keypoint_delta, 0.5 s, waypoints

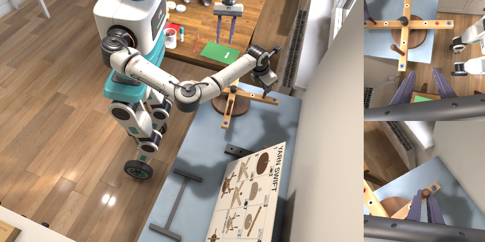R 380 837 779, 41 88 21, 46 0 -89, 13. L 212 796 1055, -3 93 -36, -99 1 10, 48. Base. Camera 1810, 1 81 58, 100 -1 0

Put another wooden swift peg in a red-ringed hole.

R500507500506500488494500511 L500500500 B500500500
